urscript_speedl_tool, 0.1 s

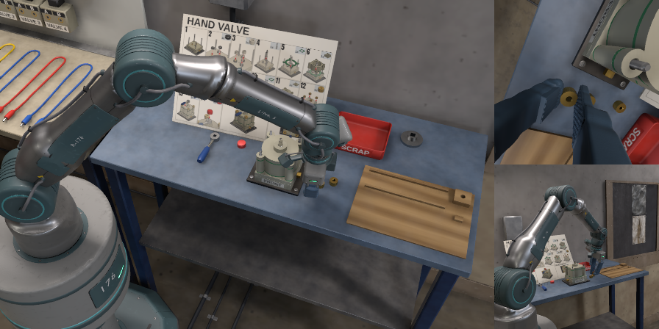R 152 1003 835, 2 98 22, 17 -22 96, 19. Base. Camera 1055, -1 75 67, 100 1 0

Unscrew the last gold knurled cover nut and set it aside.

speedl(in_tool([-0.007, -0.021, 0.091, 0.00, -0.11, 0.46]), a=5)
rq_move(255)
set_base([0.000, 0.000, 0.00])
